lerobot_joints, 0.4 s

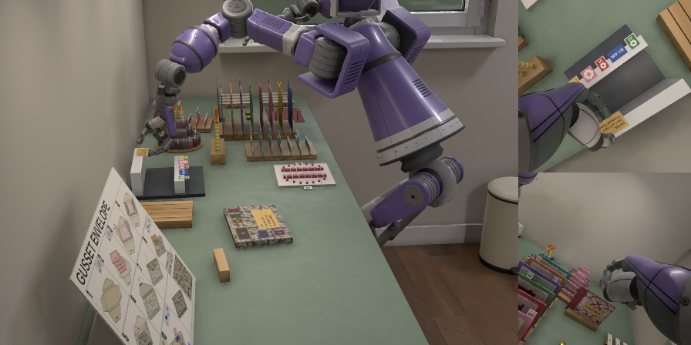R joints 152 56 -111 118 81 -32 30, 542 -79 272, 25 24 -94, 68 64 35, 0, tips 33 78 94, 28 110 121, 5 40 64, -10 38 59. L joints 142 2 117 96 -97 -53 131, 458 556 101, 53 55 -64, 45 46 76, 29, tips 15 -28 124, 25 -71 126, 7 -72 127, -10 -41 66. Torso joints 340. Base. Camera -923 1726 730, 59 -72 -37, -78 -63 -1
{"right_j1.pos": 151.8, "right_j2.pos": 55.9, "right_j3.pos": -111.0, "right_j4.pos": 118.4, "right_j5.pos": 80.7, "right_j6.pos": -32.2, "right_j7.pos": 30.4, "right_grip.pos": 0, "right_thumb_x.pos": 33.1, "right_thumb_y.pos": 78.2, "right_thumb_z.pos": 94.4, "right_index_x.pos": 28.3, "right_index_y.pos": 109.7, "right_index_z.pos": 121.1, "right_middle_x.pos": 5.2, "right_middle_y.pos": 39.7, "right_middle_z.pos": 64.3, "right_ring_x.pos": -9.7, "right_ring_y.pos": 38.0, "right_ring_z.pos": 59.0, "left_j1.pos": 141.7, "left_j2.pos": 1.9, "left_j3.pos": 116.8, "left_j4.pos": 96.3, "left_j5.pos": -97.4, "left_j6.pos": -53.1, "left_j7.pos": 130.9, "left_grip.pos": 30, "left_thumb_x.pos": 15.1, "left_thumb_y.pos": -27.5, "left_thumb_z.pos": 124.1, "left_index_x.pos": 24.7, "left_index_y.pos": -71.1, "left_index_z.pos": 126.2, "left_middle_x.pos": 6.6, "left_middle_y.pos": -71.6, "left_middle_z.pos": 127.2, "left_ring_x.pos": -9.8, "left_ring_y.pos": -40.6, "left_ring_z.pos": 66.3, "t1.pos": 339.9, "forward.pos": 0.0, "left.pos": 0.0, "turn_left.pos": 0.0}

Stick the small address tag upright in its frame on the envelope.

{"right_j1.pos": 151.8, "right_j2.pos": 55.9, "right_j3.pos": -111.0, "right_j4.pos": 118.3, "right_j5.pos": 80.6, "right_j6.pos": -32.1, "right_j7.pos": 30.4, "right_grip.pos": 0, "right_thumb_x.pos": 33.0, "right_thumb_y.pos": 78.4, "right_thumb_z.pos": 95.0, "right_index_x.pos": 28.3, "right_index_y.pos": 109.2, "right_index_z.pos": 121.6, "right_middle_x.pos": 5.2, "right_middle_y.pos": 39.7, "right_middle_z.pos": 64.2, "right_ring_x.pos": -9.7, "right_ring_y.pos": 38.0, "right_ring_z.pos": 59.1, "left_j1.pos": 141.4, "left_j2.pos": 1.8, "left_j3.pos": 117.2, "left_j4.pos": 96.9, "left_j5.pos": -96.5, "left_j6.pos": -52.7, "left_j7.pos": 130.2, "left_grip.pos": 20, "left_thumb_x.pos": 15.2, "left_thumb_y.pos": -27.6, "left_thumb_z.pos": 124.1, "left_index_x.pos": 22.6, "left_index_y.pos": -62.4, "left_index_z.pos": 124.2, "left_middle_x.pos": 6.0, "left_middle_y.pos": -62.8, "left_middle_z.pos": 123.9, "left_ring_x.pos": -9.9, "left_ring_y.pos": -40.6, "left_ring_z.pos": 66.0, "t1.pos": 340.0, "forward.pos": -0.3, "left.pos": 0.0, "turn_left.pos": 0.0}
